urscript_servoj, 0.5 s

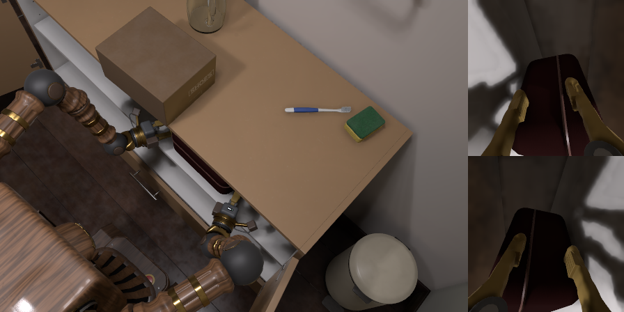R joints 99 20 19 103 -29 76 -109, 580 -175 645, 95 29 -11, -12 1 -99, 62. L joints 98 14 22 95 -32 67 -106, 608 115 646, 90 -41 -12, 13 -1 99, 60. Torso joints 162. Camera 163 -381 1846, 36 22 -91, 64 -76 7
servoj([1.7323, 0.3428, 0.3327, 1.7945, -0.5025, 1.3263, -1.8968]) # right
rq_move(98) # right
servoj([1.7111, 0.2518, 0.3853, 1.6501, -0.5538, 1.1765, -1.8511]) # left
rq_move(102) # left
set_torso([0.162])

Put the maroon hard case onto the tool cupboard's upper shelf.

servoj([1.6781, 0.2709, 0.3740, 1.4634, -0.5197, 1.0804, -1.7742]) # right
servoj([1.6214, 0.1479, 0.4143, 1.2687, -0.5953, 0.9468, -1.6884]) # left
rq_move(94) # left
set_torso([0.160])
